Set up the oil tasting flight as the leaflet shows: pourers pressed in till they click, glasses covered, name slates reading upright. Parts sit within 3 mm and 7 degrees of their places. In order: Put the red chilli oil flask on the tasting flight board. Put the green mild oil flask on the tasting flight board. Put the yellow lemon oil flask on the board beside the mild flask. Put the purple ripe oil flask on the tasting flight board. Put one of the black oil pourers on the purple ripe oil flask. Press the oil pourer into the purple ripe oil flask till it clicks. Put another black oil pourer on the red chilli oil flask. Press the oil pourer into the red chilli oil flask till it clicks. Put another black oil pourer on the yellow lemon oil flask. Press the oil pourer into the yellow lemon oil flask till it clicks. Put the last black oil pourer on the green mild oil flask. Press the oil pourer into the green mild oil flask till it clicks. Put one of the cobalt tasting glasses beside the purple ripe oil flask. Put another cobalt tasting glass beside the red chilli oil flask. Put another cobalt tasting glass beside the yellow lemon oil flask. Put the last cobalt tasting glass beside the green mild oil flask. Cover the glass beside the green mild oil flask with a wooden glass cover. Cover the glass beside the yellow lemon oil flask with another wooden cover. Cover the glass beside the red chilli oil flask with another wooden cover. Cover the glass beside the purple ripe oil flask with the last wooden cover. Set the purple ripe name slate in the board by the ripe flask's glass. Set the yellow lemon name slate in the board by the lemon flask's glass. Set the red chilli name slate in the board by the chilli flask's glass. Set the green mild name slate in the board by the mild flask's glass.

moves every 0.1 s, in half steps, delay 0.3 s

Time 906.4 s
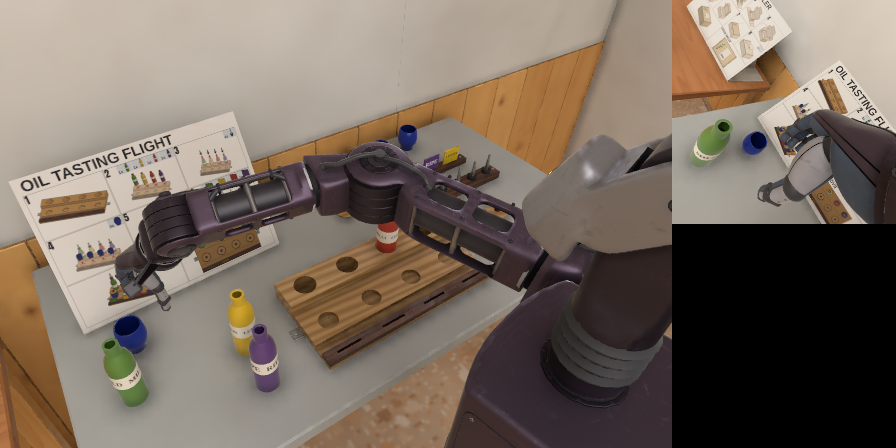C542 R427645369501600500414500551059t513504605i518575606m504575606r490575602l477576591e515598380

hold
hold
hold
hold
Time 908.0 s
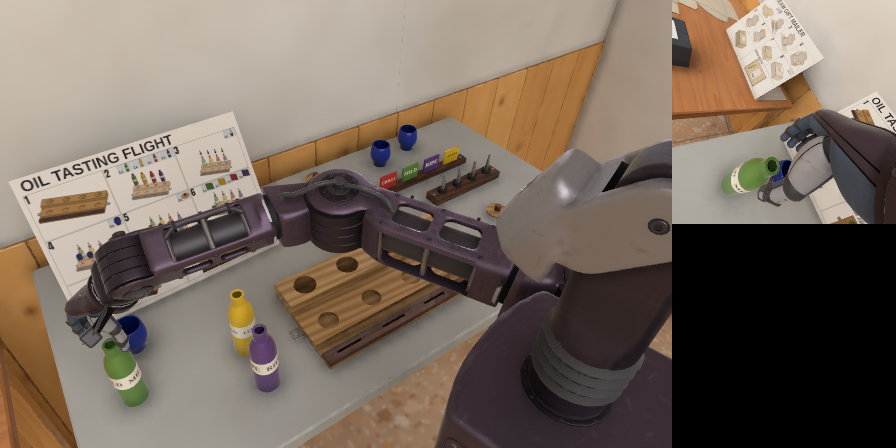C542 R416650356500600500408500538059t513504605i518575606m504575606r490575602l477576591e502602371

R502566499
R502566499e500562497
R502556499e503556497
R502542499e503532497
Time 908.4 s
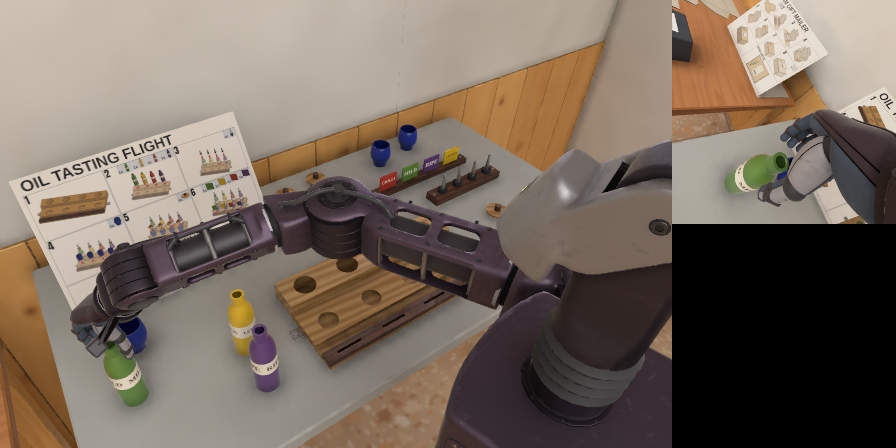C542 R416656356500600500408500538059t513504605i518575606m504575606r490575602l477576591e502605371

R502522499
hold
hold
Rt500506500i500497500m500494500r500494500l500495501
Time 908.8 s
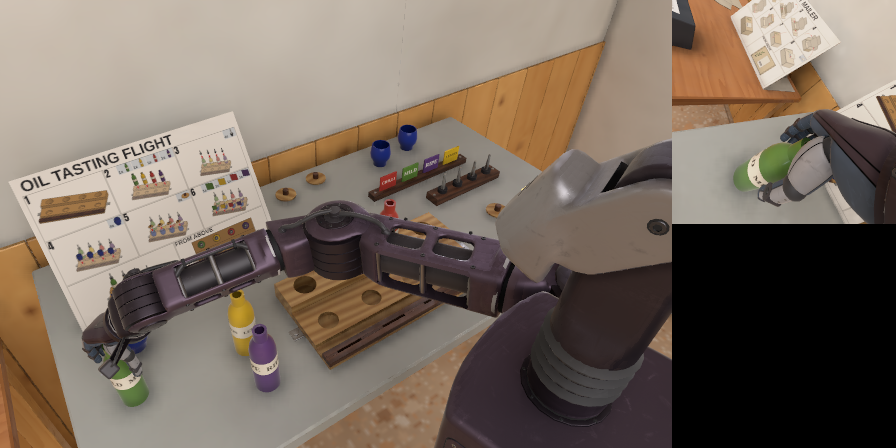C542 R417667356500600500408500538059t513504605i518575606m504575606r490575602l477576591e502615370

Rt500512500i500491500m500488500r500488500l500488500
Rm500488500r500488500l500489500
Rt500504500i500491500m500494500r500495500l500497499
Rt500498500m500499500r500497500l500499500
Rt500506499i500496499m500496499r500496500l500496500
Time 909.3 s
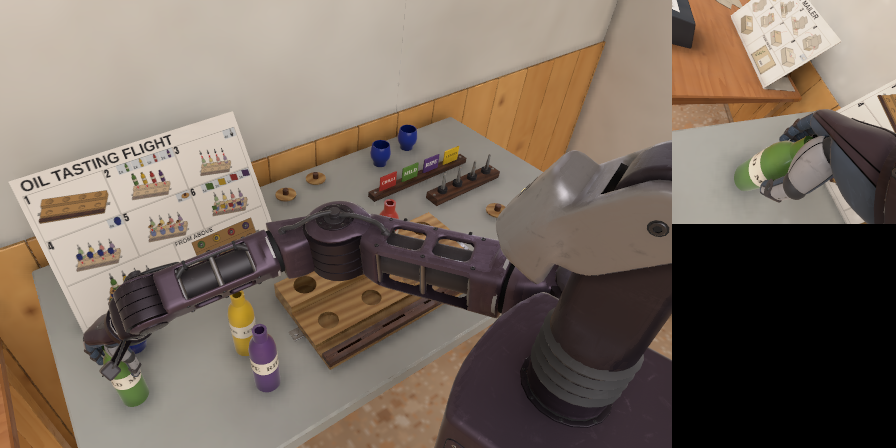C542 R417667357500600500408500538044t513511605i518570606m504567606r490567602l477567592e502615370

Rt502524495i500490498m500492498
Rt503539486i500482495m500488496
R502496499t504540484i499480494m500487495
R505478509t503537486i499478494m500484495r500497500l500498500
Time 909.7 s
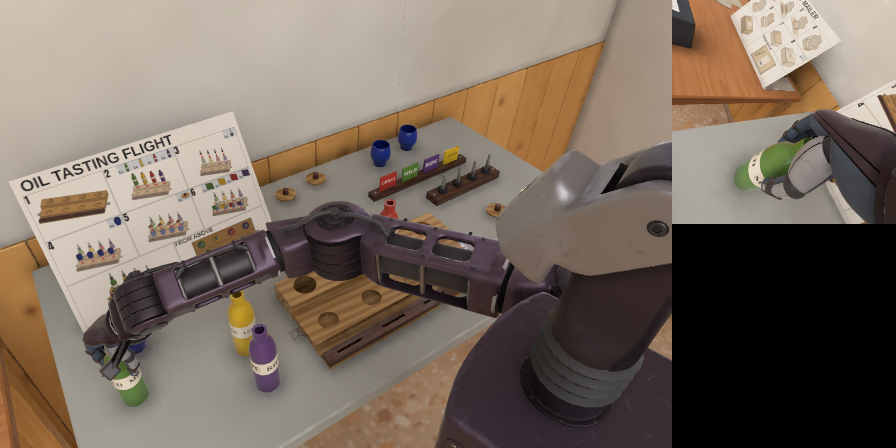C542 R416667357500600500408500538039t513512605i518564606m504564606r490561602l477563592e502615370

R512458524t502528491i499481496m501485496l500497500
R527444553t501520495i499486497m501488497r500497500
R542440574t500515497i499490498m501490498r500497499
R553444588t500513498i499491499m501492499r500498499
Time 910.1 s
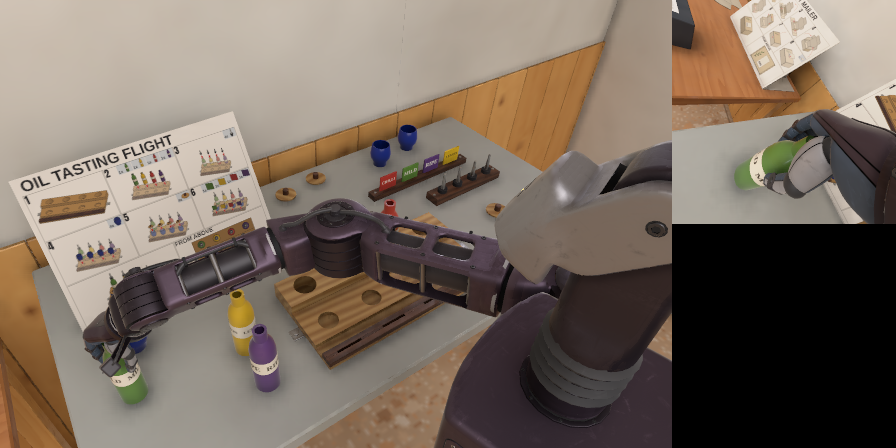C542 R417665358500600501408500538036t513516604i518565605m503565606r490559602l477560592e502614371

R558450592t500512498i500493499r500499500
R566456588t500510499i500495500m500494499r500501500
R572460586t500509499i500496500r500499500
R579464580t500510498i499495499
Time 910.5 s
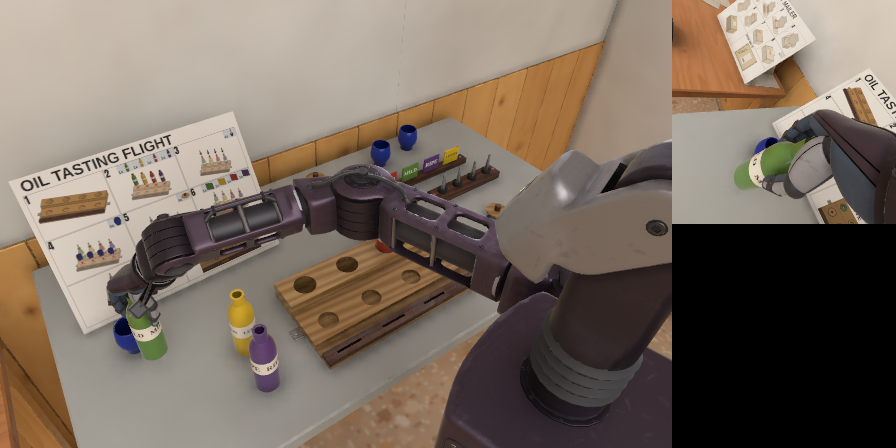C542 R425654373500600500408500538038t513513605i518564605m503564606r490556602l477558592e510609384

R586468575t500511498e592476560
R593474569m501494498e598476555
R596478562499500498500t500515498i500494499m501493498r500499500e596484546
R602484554t500520496i500491499m501492498r500498500e601494540
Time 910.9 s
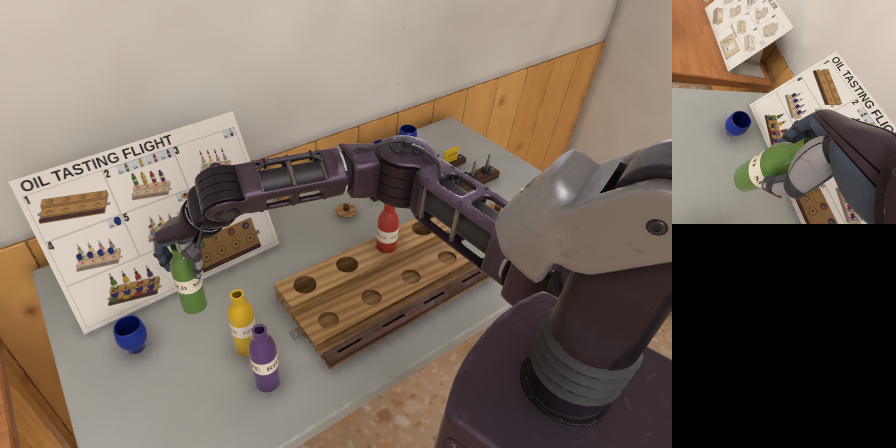C542 R440647391499600501408499538038t513513605i518564606m503564606r489556602l477558592e526606398

R607492547t501523495i500489498m500491498e606500533
R608504539e611506526
R607518532t500520496i499490498r500500499e609510518
R594538522t500518496i499492498
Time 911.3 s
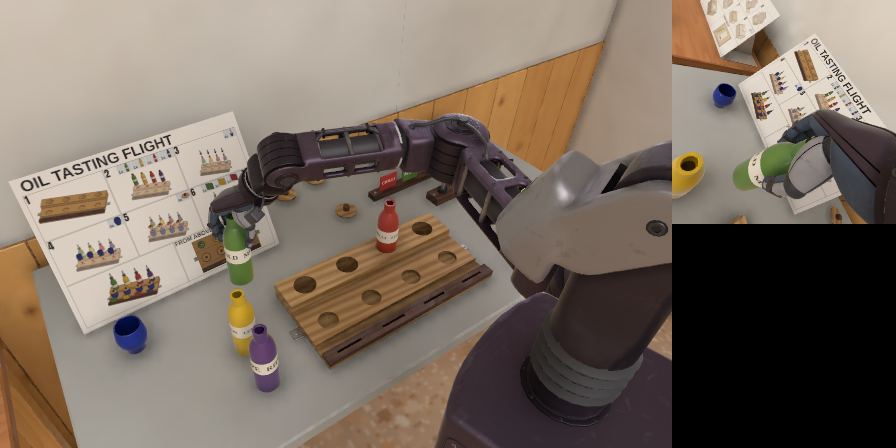C542 R461643403500600500408499538037t513513604i518563606m503564606r489556602l477558592e546603408

R577556513t500516497i499493499m501492498
R548558505t500514498
R521550501i500494499m501493498
R503528497
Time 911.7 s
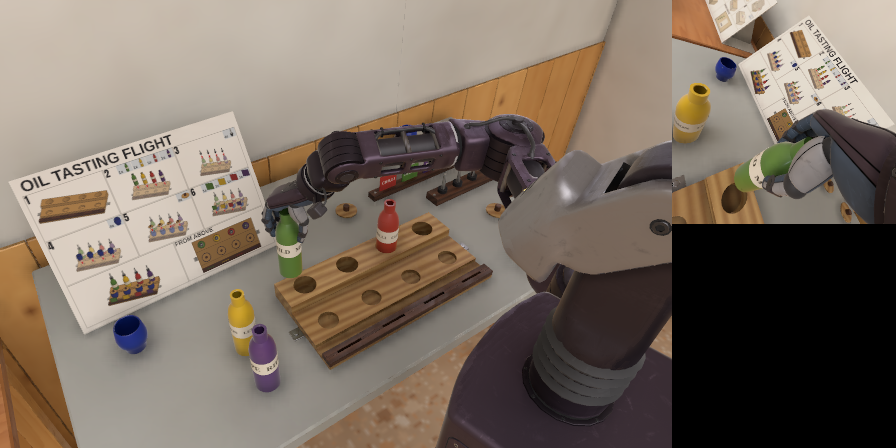C542 R481648410499600500408499538037t513514604i518563605m503564606r489556602l477558592e568605411

R500508497t500514498
hold
Rt500515497
hold
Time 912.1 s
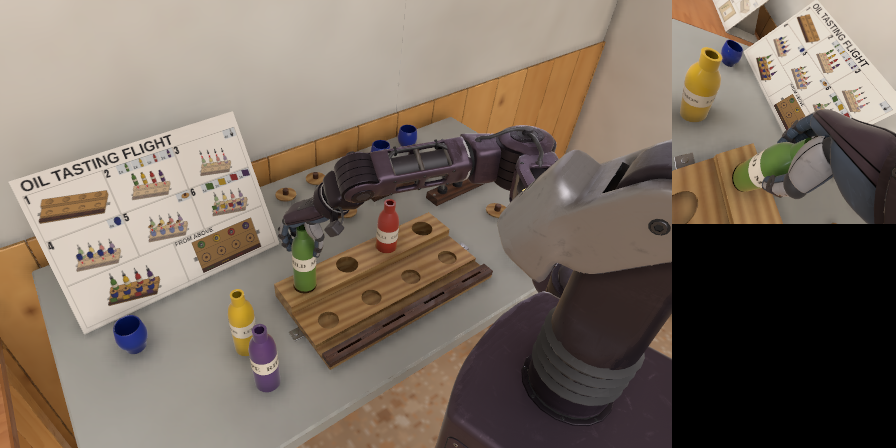C542 R486657410500600500408500538038t513513605i518564605m503564606r489556601l477558592e574610411

Rt500516497i499493499m500492498
Rt500517497i499492499
R496498495t500518497
hold
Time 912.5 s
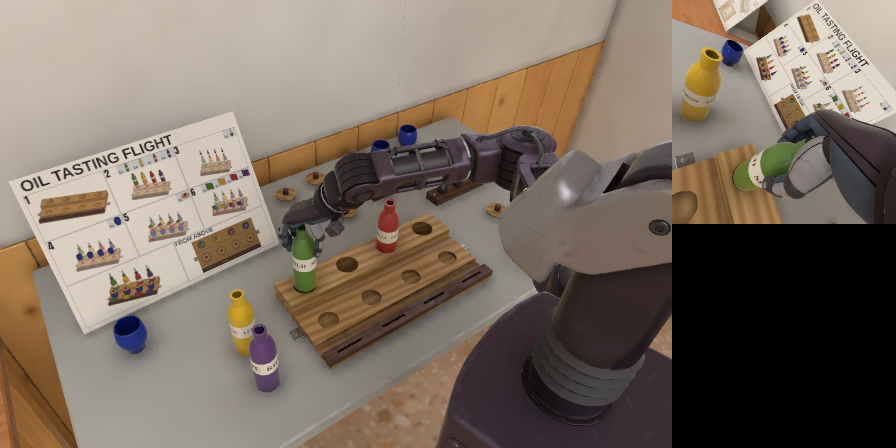C542 R486657410500600500408500538038t513513604i518564605m503564606r489556601l477558592e574610411

Rt500517497
R500496497t499515497
Rt499514498i499493499
Rt499513498
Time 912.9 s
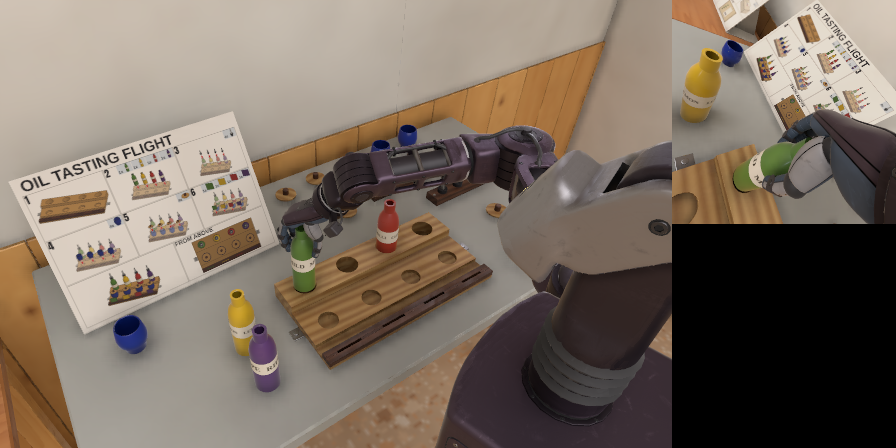C542 R485657410500600500408500538037t513514605i518564606m503564606r489556601l477558592e574610411

R500498497t500512498i500494499m501493498
R502500499
R502504499i500495499
R500508497t500514498i499494499
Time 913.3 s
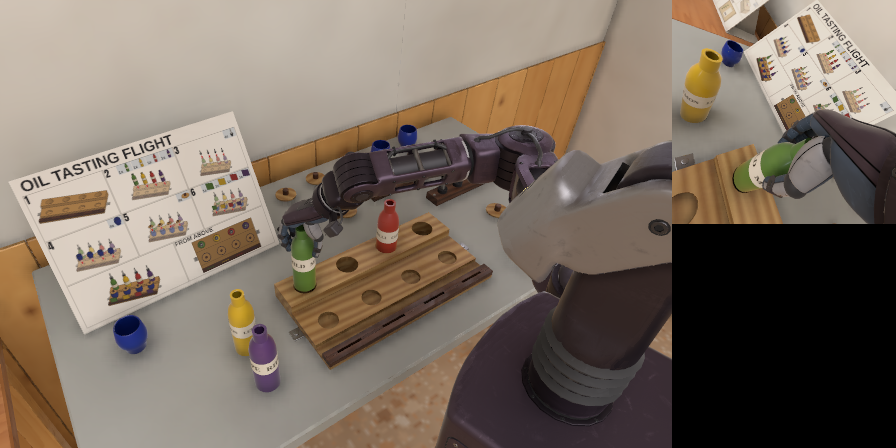C542 R485657410500600500408500538038t512513605i517564606m503564606r489556601l477558592e574610411

R500514497t500515497m500492498
R500522497t500517497i499493499
R500526497
R500528497
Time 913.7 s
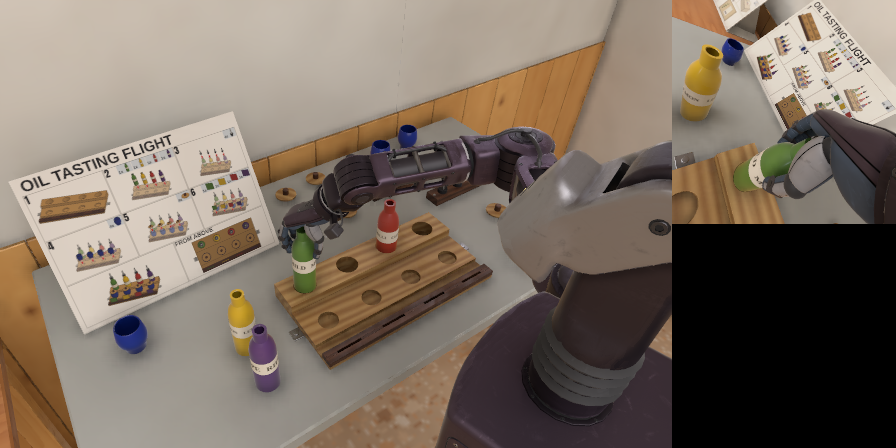C542 R486659410500600500408500538038t512513605i517563605m503564606r489556601l477558592e574610411

R500522497t500516497
hold
hold
hold
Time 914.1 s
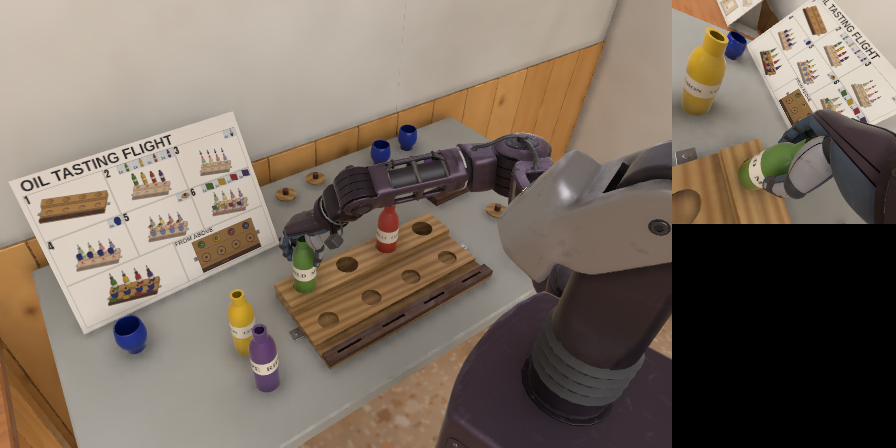C542 R486665410500600500408500538038t512513605i517564605m503564606r489556601l477558592e574613411

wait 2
R500500497t500512498i500495499m501494498
R500498497t500504500i500498500m500498500
R500490497t500499500i500501500m500501500r500501500l500501500
R500478497t500497500i500503500m500503500r500504500l500504500
R499460498t500495500i500505500m500505500r500506500l500506500
R499444496t500490499i500511499m500511499r500513501l500515500
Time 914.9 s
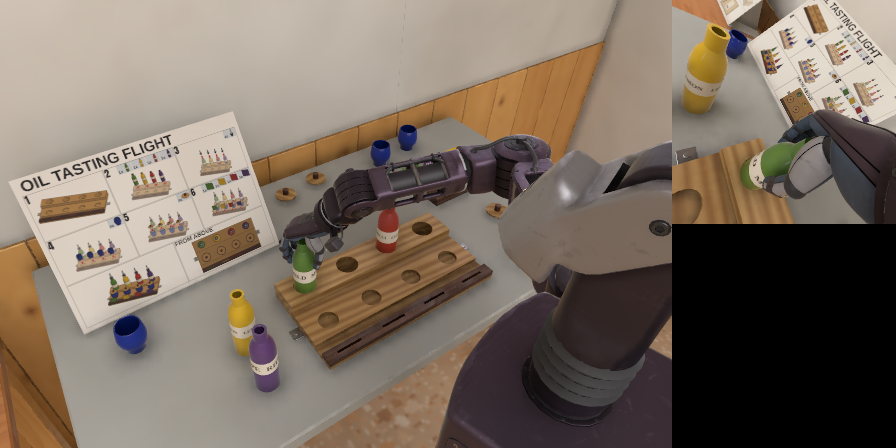C542 R486665410500600500408500538038t512513605i517564605m503564606r489556601l477558592e574613411

R498422494t500493500i500508500m500509499r500514501l501513500e501462502
R494406489t500496500m500505499r500512500
R476406470
R457422447500498500500t500501500l500502499
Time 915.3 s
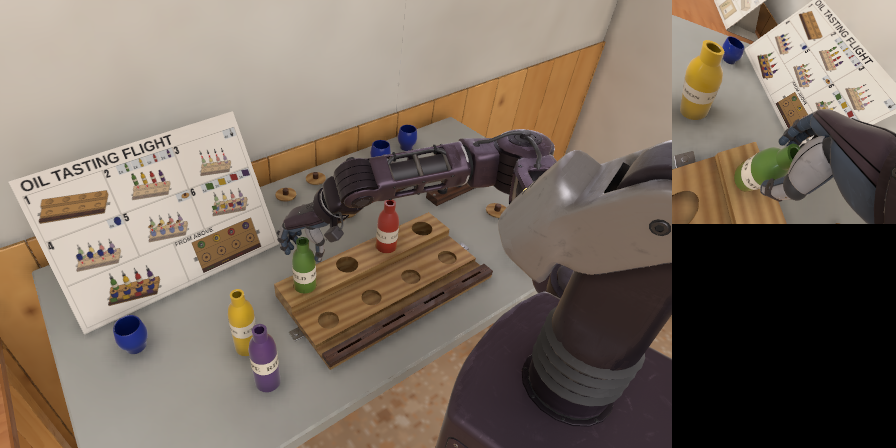C542 R486658410500600500408500538050t512507605i517570605m503570606r489563602l476566592e574611411

R441450429e429470495
R433476420e418478491
R430500415l500499501e411478485
R432516416e415480481
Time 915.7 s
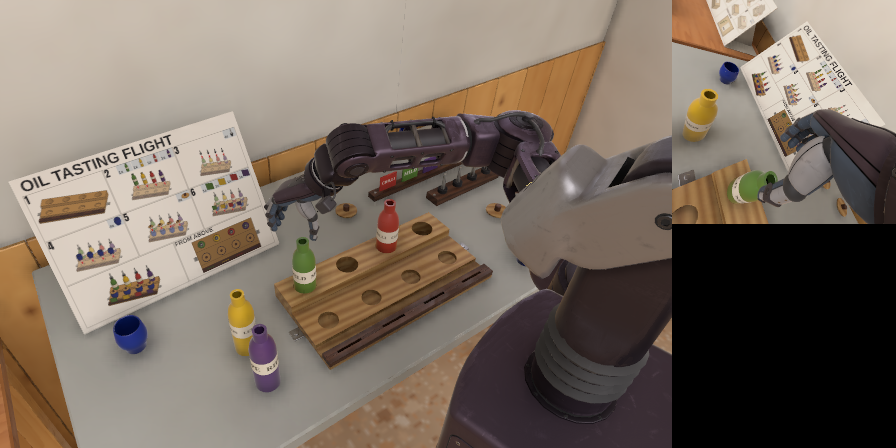C542 R481641405500600500407500538059t512503605i517575605m503575605r489575602l477575592e569603411

R440534425l500499501e421496479
R451544439l500501500e437516482
R469548461e460524489
R488542482e479522493
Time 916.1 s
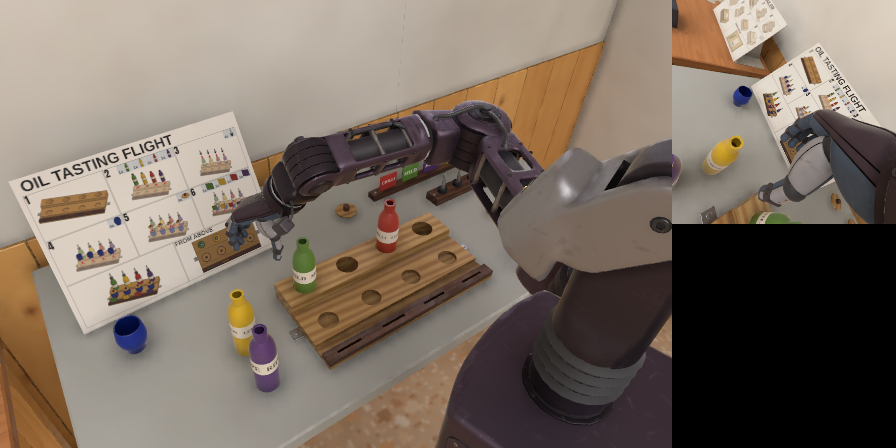C542 R467639389500600500407500538058t512504604i517575605m503575605r489575602l477576591e551598409

R498526494
hold
hold
R499498496
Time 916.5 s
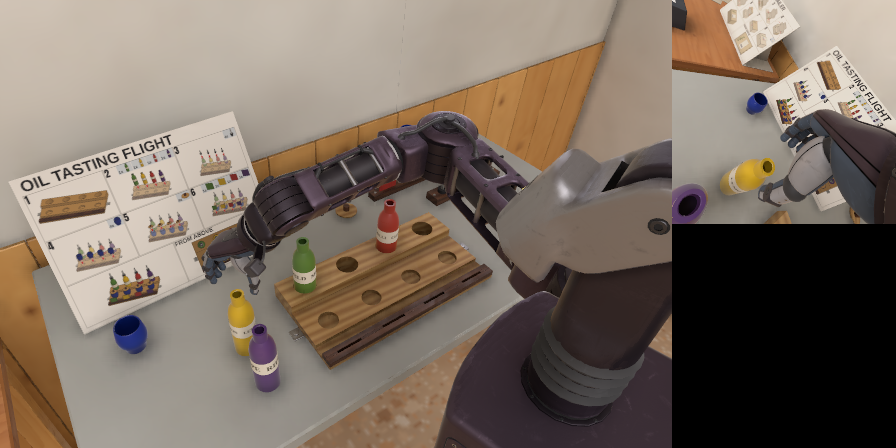C542 R460648381500600500407500538058t512504604i517575605m503575605r489575602l477576591e541601406

hold
R500512497
R500536497
R500558497
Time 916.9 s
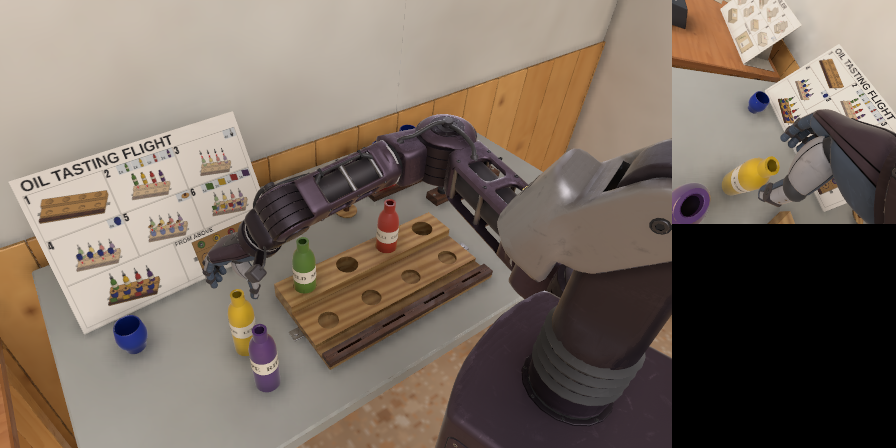C542 R460650380500600500407500538058t512504604i517575605m503575605r489575602l477576591e541602406

R499568496
R499564496
R500550497
R500532497
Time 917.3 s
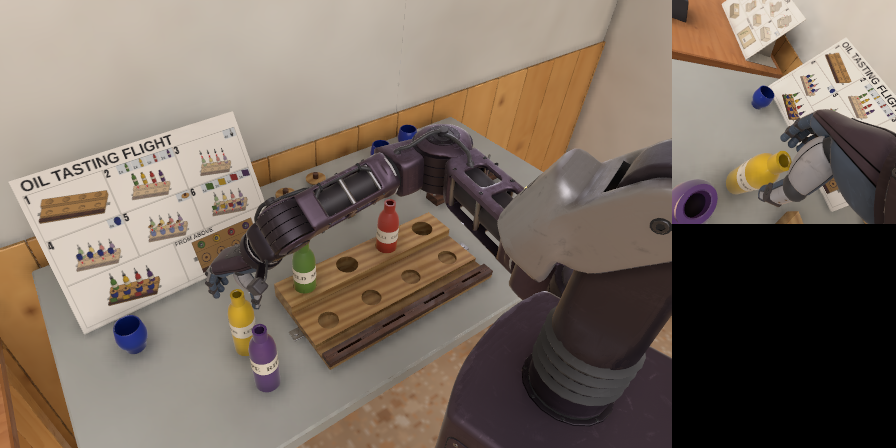C542 R460658380500600500407500538058t512504604i517575605m503575605r489575602l477576591e541606406

hold
hold
hold
Rt500512500i500489500m500488500r500488500l500488500
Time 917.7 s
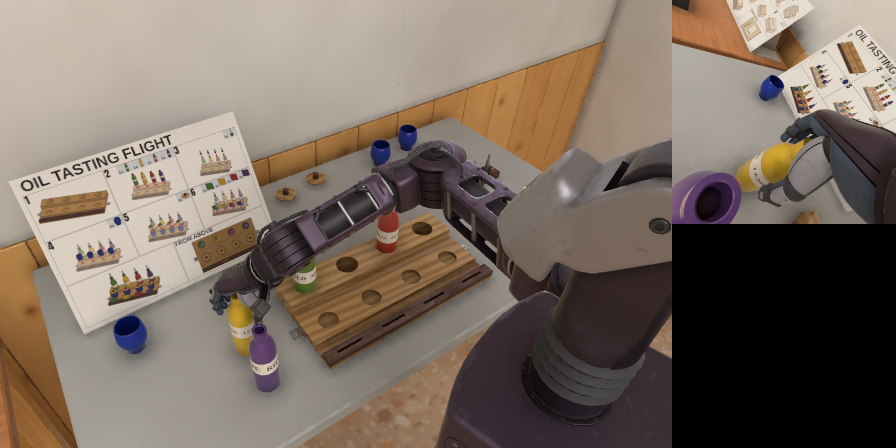C542 R460667380500600500407500538058t512504604i517575605m503575605r489575602l477576591e540613405

hold
Rt500511500i500489500m500489500r500490500l500491500
Rt501509499i500496499m500498499r500496500
Rt502524494i500490498m501495498l500499500
Rt504538486i500482496m501490497
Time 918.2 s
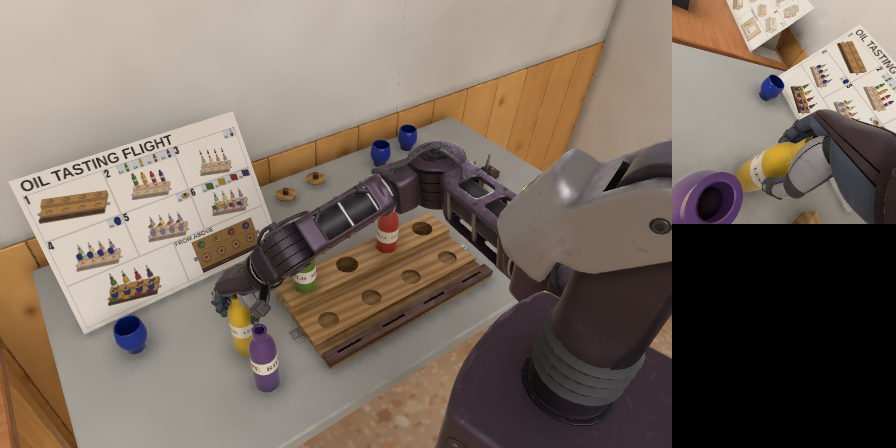C542 R460667380500600500407500538040t512513605i517565606m503566605r489565602l477565592e540613405

R502486499t504538485i499480495m501488497e501486502
R504464499500502500500t503535486i499478494m500484496r500496500l500497500e501474502
R514436499501504502500t502526492i499481496m500485497e511458507
R533416499500506500500t501524493i499484497m501488498l500497500
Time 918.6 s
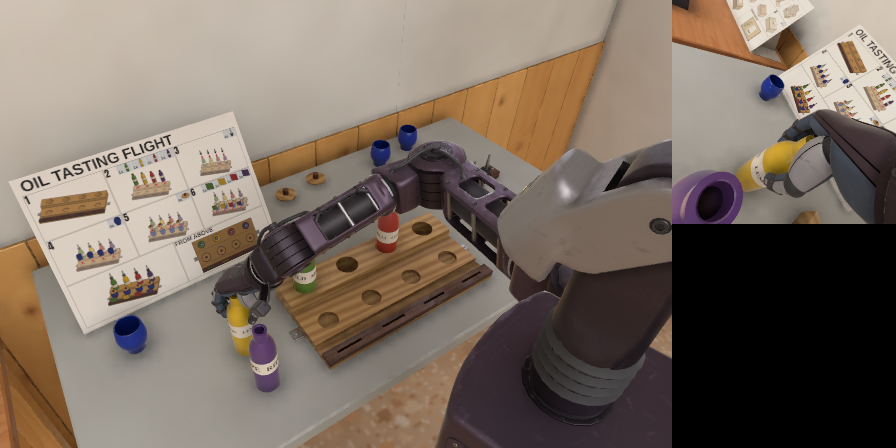C542 R460667380500600500407500538036t513517604i518565605m503567605r489562602l477564592e540613405

R555408505500508500500t501522494i499486497m501490498r501497499e548434515
R571410512500510500500t500517496i499489498m501492498e562426514
R580420520502510499500t499512497i499492498m500493498r500499500e578420511
R585432526502510499500t499509498i500494499m500494498r500501500e589436508
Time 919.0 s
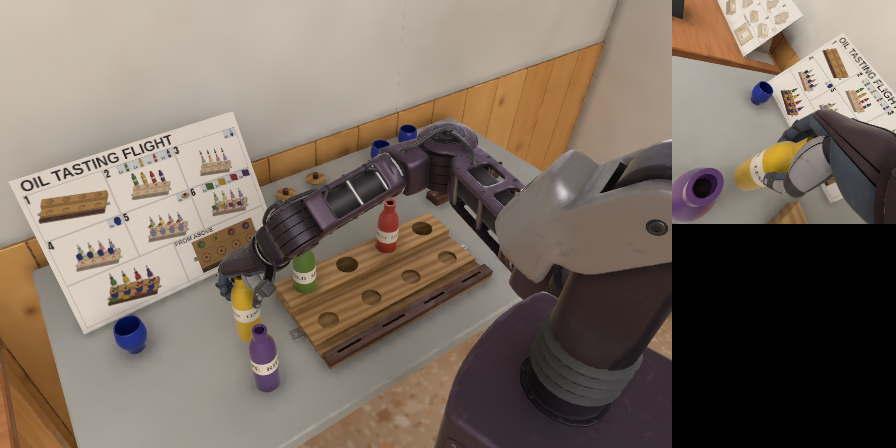C542 R464654381500600500409500541036t513517604i518565605m503566606r489560602l477561592e543606407

R587442538499510498500t499508499i500495500m500495499e599446502
R588450550499512498500t500514497i500493499m501493498r501500500e611464501
R584460563499512498500t501522495i499489498m501491498r500498500e608490498
R576474575502512499500t501526493i499487497m501490497e603514497
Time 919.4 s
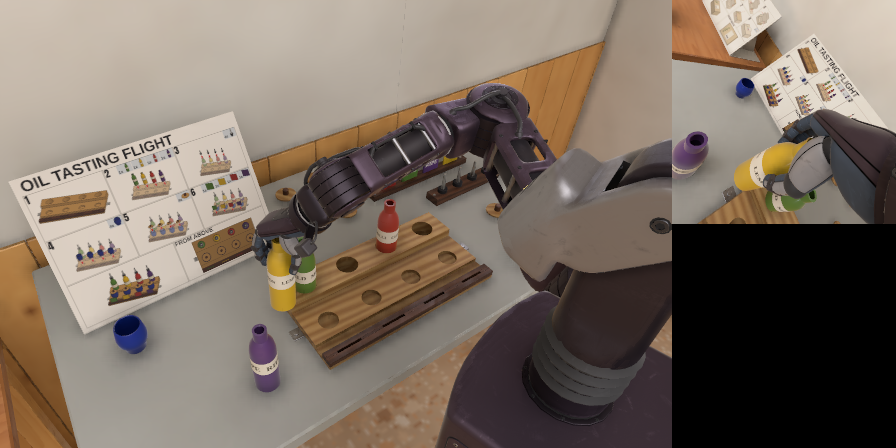C542 R481639386499600501412499547037t513515604i518564605m503565605r489560602l477560592e558591409

R564492587502512499500i499487497m500489497r500497499l500499500e590524494
R554510593502512499500e573528492
R540532591499512498500t501524494
R528556586500510500500t501523494i499489498m501490498r500498500
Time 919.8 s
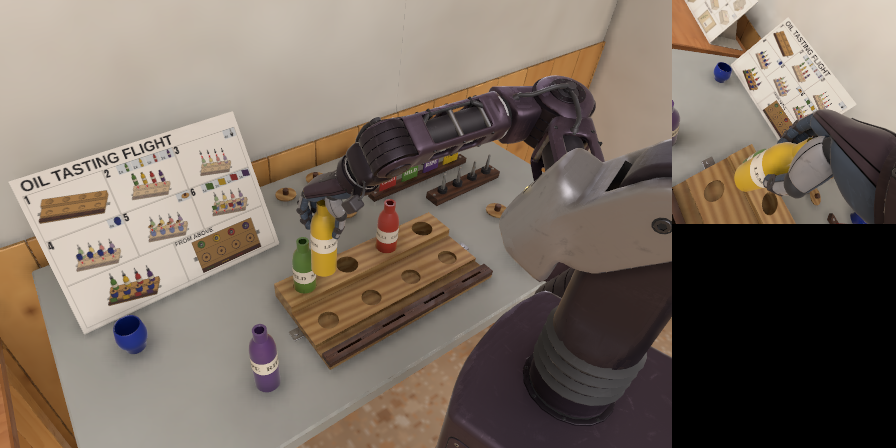C542 R497633400499600500416499554036t512515604i518563605m503565605r489559602l477560592e580589409

R518572570502510499500t501521495i500490498m501491498r500499500
R512582550502508499500t500518496i500491499m501492498
R504576525502506499500t500516497i500492499
R502562509t500515497i499493499
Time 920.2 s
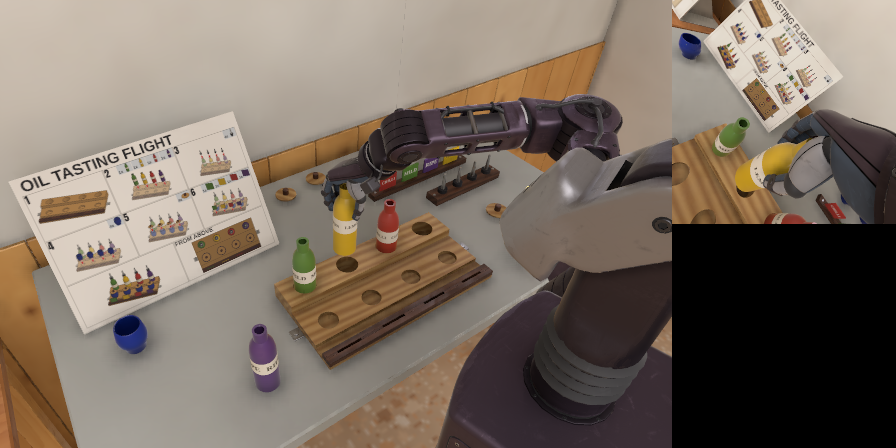C542 R505641418499600500420500560036t512515604i518563605m503565605r489559602l477559592e591595408

R500538500501502502500t500514498m501493499
R499516498t500513498i499494499
Rt500514497
Rt500515497m500493498
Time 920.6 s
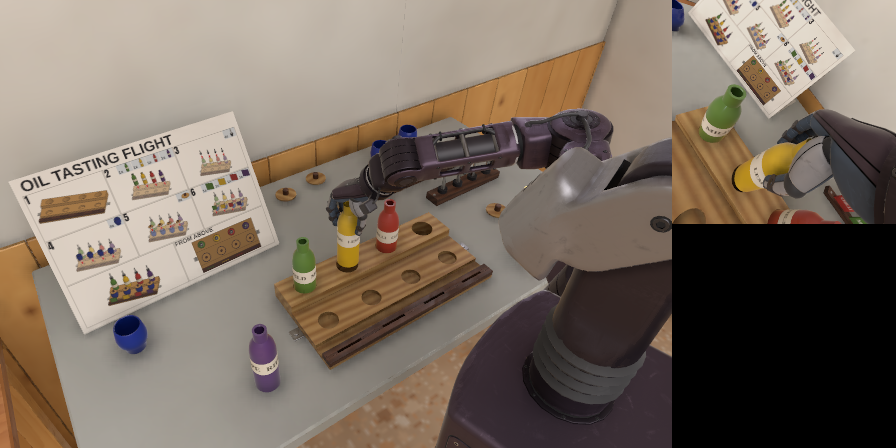C542 R506656423501600500422500563037t512515605i518563605m503565605r489559602l477559592e592601408

hold
Rt500517497i500492499m500492498
R497498497502500499500t501518496
R497502497503500497500
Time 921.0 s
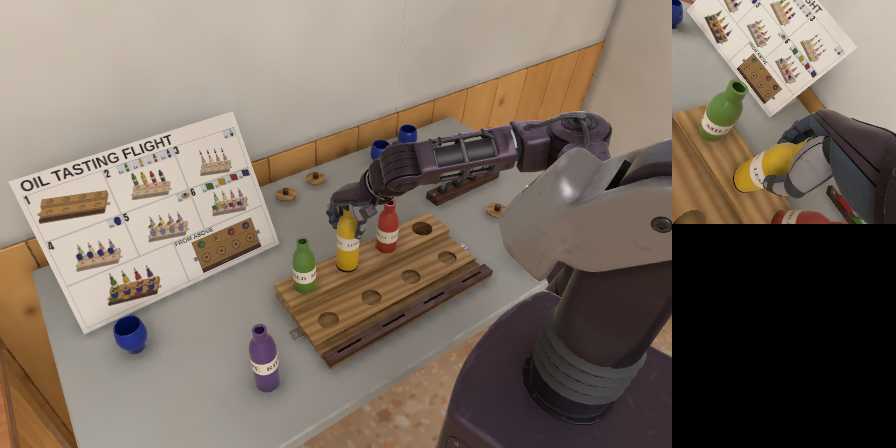C542 R506657424500600500423500564037t512514605i518563605m503565606r489559602l477559592e592602408

R497508497
R500512497
R500518497t500516497
R500526497
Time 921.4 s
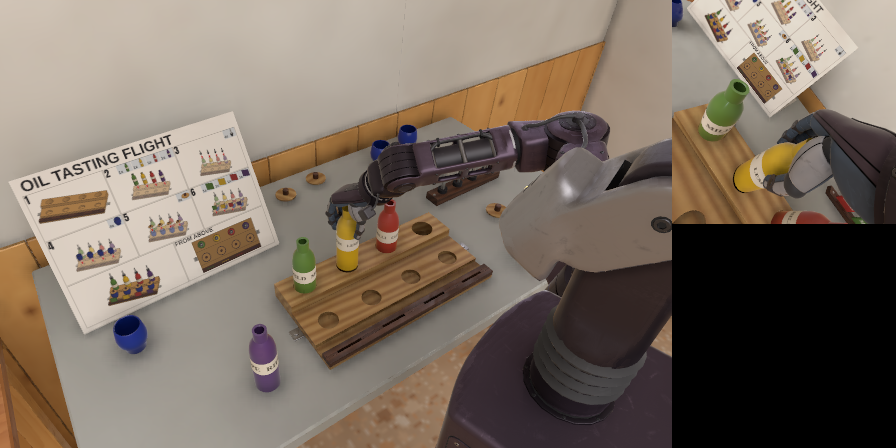C542 R506658424501600501423500563037t512515604i518563606m503565606r489559602l477559592e591602408

R499528498t500515497i499493498
R500526497i499493499r501499500
R500514497
Rt500517497i499492499
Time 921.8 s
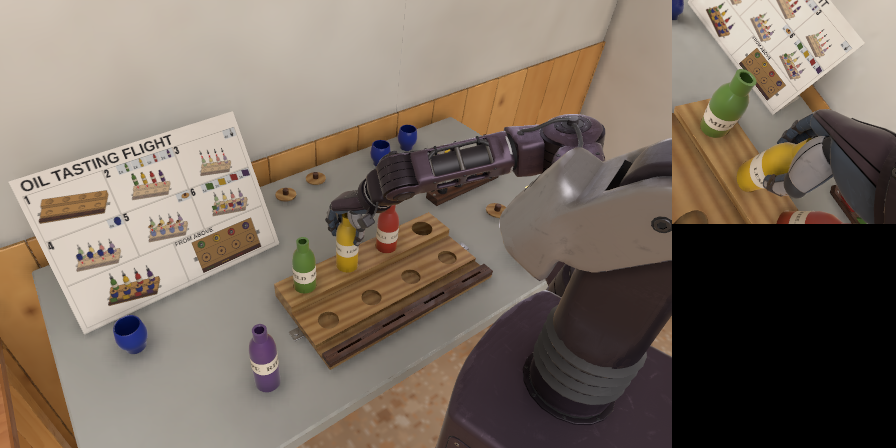C542 R506662423501600501423500563037t512515605i518563606m503565606r489559602l477559592e590603409

hold
hold
R499500498t500513498i500494499m500494499
R499498498t500504500i500498500m500498500r500499500
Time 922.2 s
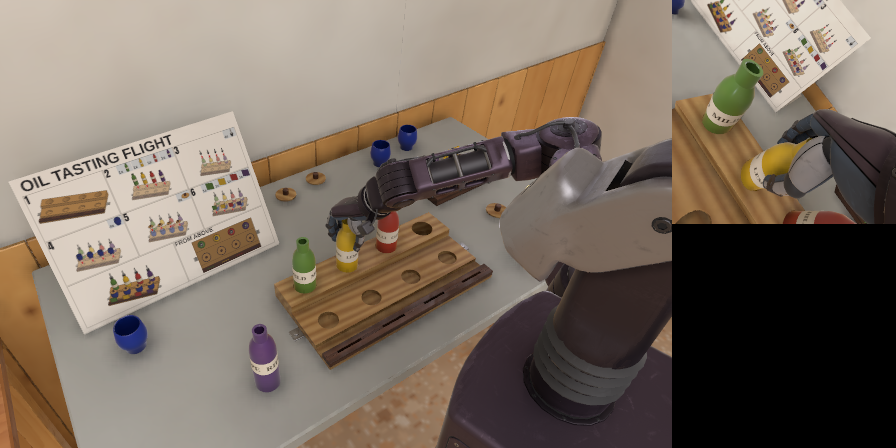C542 R506665423501600501423500563037t512515605i518563606m503565606r490559602l477559592e590605409

R500490497t500499500i500501500m500501500r500501500l500501500
R500478497t500497500i500504500m500503500r500504500l500504500
R499462498t500496500i500505500m500505500r500506500l500506500
R499446496t500489499i500511499m500510499r500514500l500514500
R498424494t500492500i500508500m500507500r500513500
R493410488r500509500e500466497
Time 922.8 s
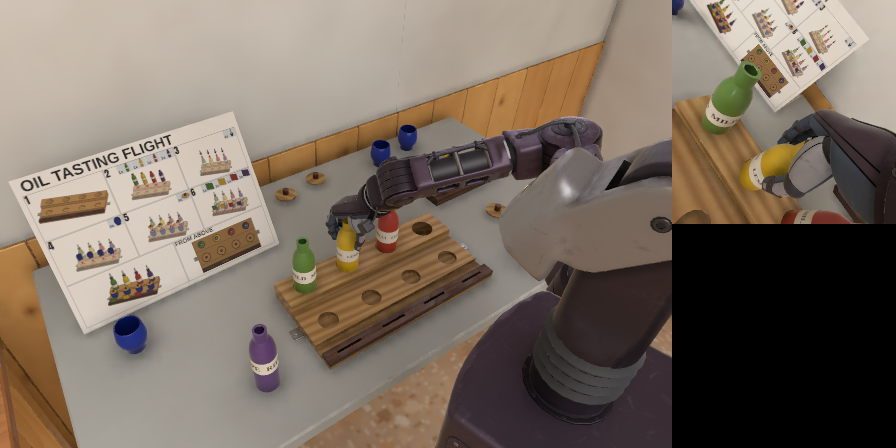C542 R506663424501600501423500563041t513512605i518565606m503566606r490560602l477561592e590604409

R480412465t500499500m501501500l501502500e484458500
R467424439l500501500
R457444421l500502500
R450458412
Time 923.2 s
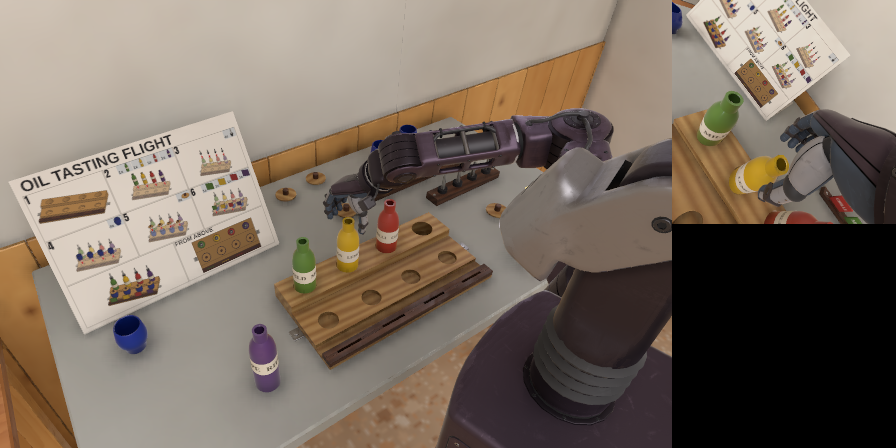C542 R506649423501600501423500564059t512503605i518575605m503575606r490574602l477574592e591600408

R446472407498500501500e428450499
R445482406e422430489
R445488403e413420478
R447496402e407426470
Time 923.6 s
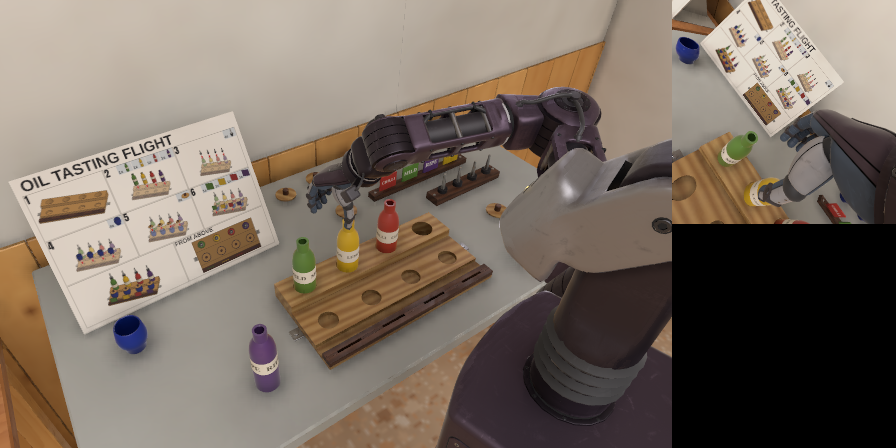C542 R498637409501600501423500564059t512504604i518575606m504575606r490575602l477575592e582592409

R447502402e402438464
R446510404e400458462
R448520406e398464453
R450532412e400478452
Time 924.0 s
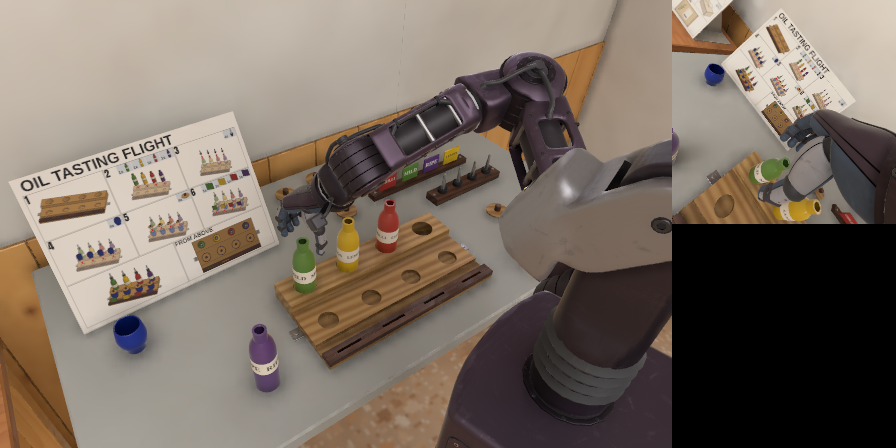C542 R486634390500600501423500564059t512504604i518575606m504575606r490575602l477575592e564577405

R457544421498500501500e408502459
R466554438e423524472
R481552464
R493544485
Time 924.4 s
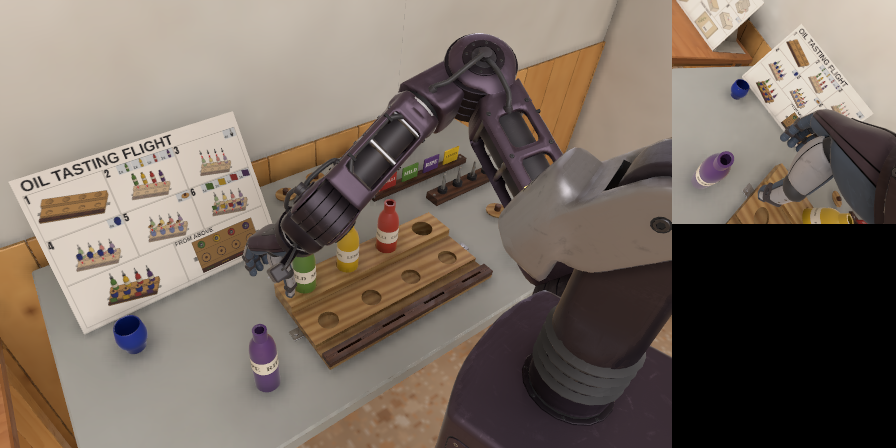C542 R476638371500600501423500564059t512504604i518575606m504575606r490575602l477575592e543569396

R499526496
hold
R500500497
hold
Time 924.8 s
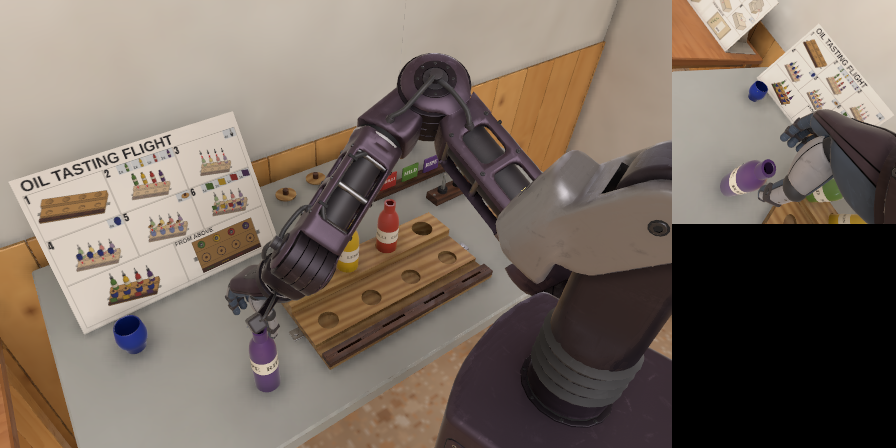C542 R471649363500600500423500564059t512504604i518575606m504575606r490575602l477575592e531575393

hold
R502524499
R503548497
R500566497
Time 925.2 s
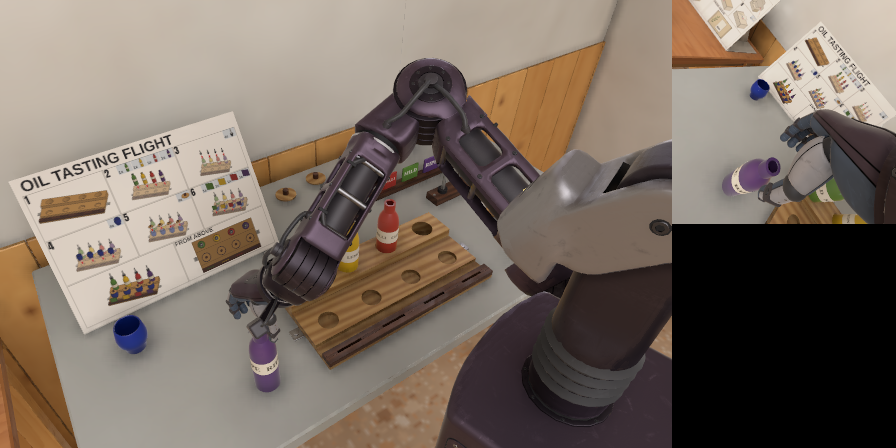C542 R471650363500600500423500564059t512504604i518575606m504575606r490575602l477575592e530576393

R500566497e476544502
R500556497e480532498
R500540497e486526498
R500522497
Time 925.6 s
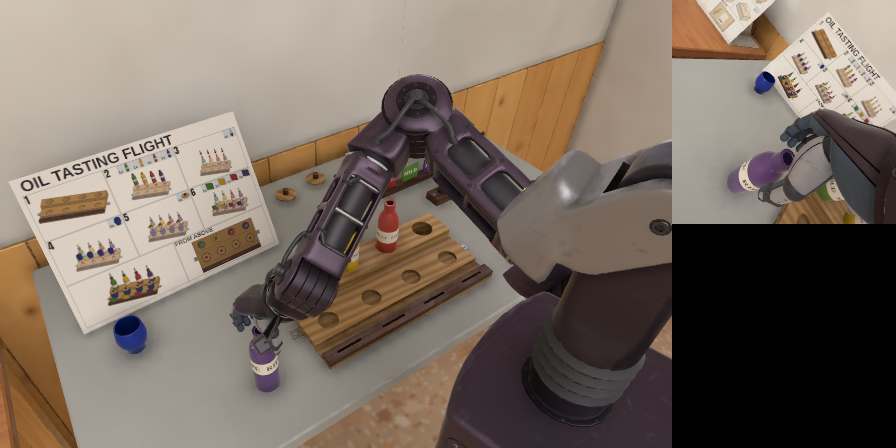C542 R471660363500600500423500564059t512504604i518575606m504575606r490575602l477575592e528581394

hold
hold
hold
Rt500512500i500489500m500488500r500488500l500489500
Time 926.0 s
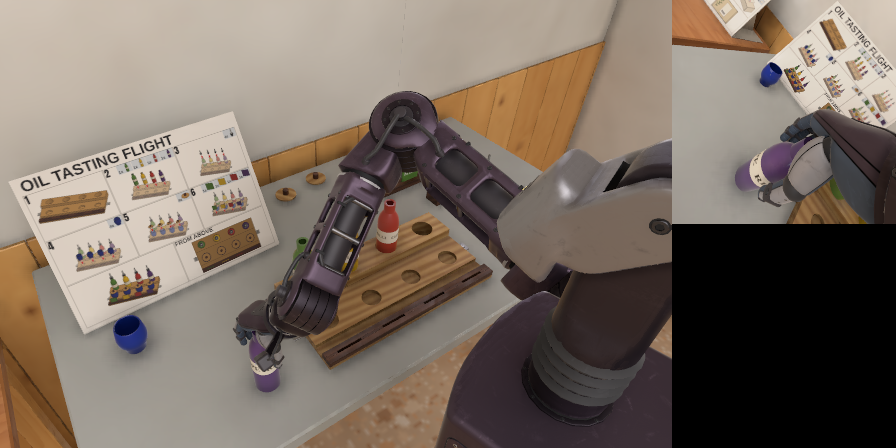C542 R471667363500600500423500564059t512504604i518575606m504575606r490575602l477575592e525587394

hold
Rt500511500i500490500m500489500r500490500
Rt500504499i500499499m500499499
Rt501519496i499493498m500495498
Rt503534489i499484496m500491497
